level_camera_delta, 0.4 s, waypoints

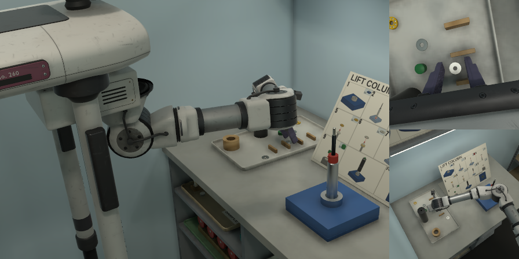R 258 795 1543, 38 90 19, 44 0 -90, 38. Base. Camera 819, -4 43 90, 100 8 0

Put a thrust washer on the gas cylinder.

R500508500
